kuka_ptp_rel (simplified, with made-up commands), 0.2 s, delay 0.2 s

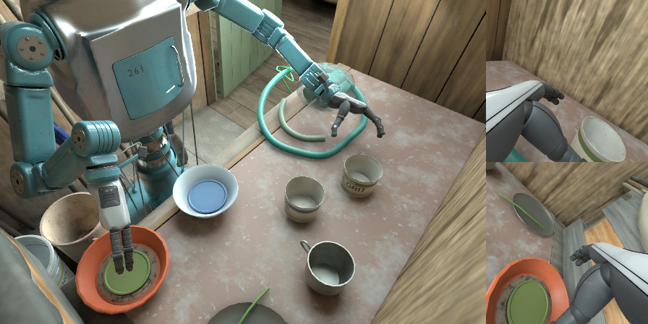R joints 21 28 -10 132 -4 -110 33, 451 -339 932, 3 -23 -97, 90 -42 12, 96, tips 15 -23 117, 21 116 117, 4 117 119. L joints 36 49 -40 88 9 -23 125, 654 310 908, 63 -65 -42, -72 -70 1, 96, tips 16 21 118, 21 -115 119, 4 -115 120. Torso joints 293. Camera 854 -403 1546, -44 49 -75, 74 67 0

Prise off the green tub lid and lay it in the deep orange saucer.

R: PTP_REL {A1 0.96, A2 -0.30, A3 -0.75, A4 0.92, A5 -0.85, A6 -0.58, A7 0.02}
L: PTP_REL {A1 -0.39, A2 1.51, A3 0.39, A4 1.56, A5 0.87, A6 -0.40, A7 0.13}
